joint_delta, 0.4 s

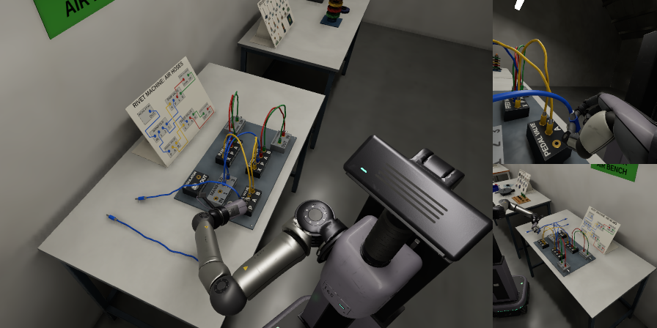R joints 80 -7 -65 114 32 -59 144, 81 -457 112, -58 -45 -68, -79 49 35, 2, tips 15 29 89, 16 49 91, 6 38 52, -8 37 46. Torso joints 821. Base. Camera 511 87 1118, -41 -51 -76, -80 59 4

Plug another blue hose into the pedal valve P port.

R507412535647659713576498t502510495i502488492m500500501r500500501 B500500500
